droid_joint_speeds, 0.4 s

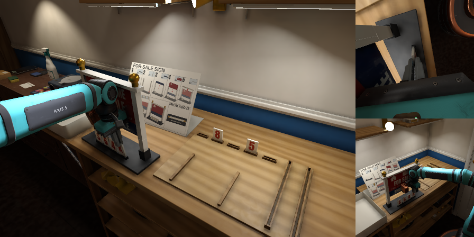R joints -21 -9 111 -2 73 -71, 548 175 92, 10 0 -100, -99 -4 -10, 5. Base. Camera 202 -448 600, 64 57 -52, 65 -76 -4

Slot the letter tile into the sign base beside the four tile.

[0.01, 0.02, 0.02, 0.02, -0.02, -0.01, 1.00, 0.000, 0.000, 0.000]
